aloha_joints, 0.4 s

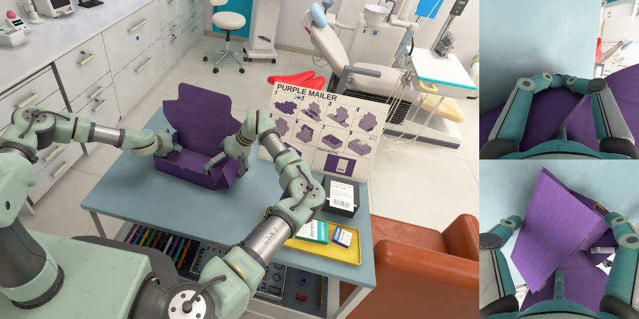R joints 87 34 -81 73 -107 93 110, 615 -160 74, 8 40 -91, 17 90 41, 139, tips 0 -70 147, 70 41 144, -70 41 144. L joints 95 18 -116 86 -156 61 97, 710 65 32, 76 -8 -65, 63 32 70, 4, tips 0 11 144, 6 1 140, -12 -7 143. Torso joints 330. Base. Camera -115 -286 809, 72 7 -69, 18 -98 9
[1.659, 0.320, -2.018, 1.504, -2.721, 1.059, 1.691, 0.03, 0.000, 0.011, 0.144, 0.006, 0.001, 0.140, -0.012, -0.007, 0.143, 1.517, 0.602, -1.408, 1.268, -1.864, 1.632, 1.917, 0.98, 0.000, -0.070, 0.147, 0.070, 0.041, 0.144, -0.070, 0.041, 0.144, 0.330, 0.000, 0.000, 0.000]

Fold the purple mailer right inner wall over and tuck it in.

[1.601, 0.323, -2.028, 1.511, -2.864, 1.075, 1.787, 0.09, 0.000, -0.010, 0.131, -0.015, 0.009, 0.125, 0.014, 0.008, 0.124, 1.474, 0.639, -1.329, 1.288, -1.796, 1.581, 1.907, 0.87, 0.000, -0.070, 0.147, 0.060, 0.035, 0.146, -0.061, 0.035, 0.146, 0.329, 0.000, 0.000, 0.000]
